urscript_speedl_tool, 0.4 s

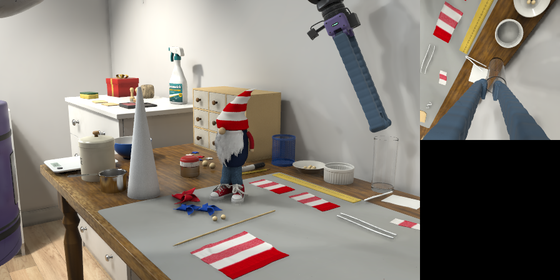R 458 195 1159, 35 90 -24, 54 1 84, 15. Camera 391, 0 20 98, 100 1 0

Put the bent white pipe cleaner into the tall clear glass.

speedl(in_tool([0.017, -0.092, -0.042, -0.30, 0.46, 0.65]), a=5)
rq_move(235)
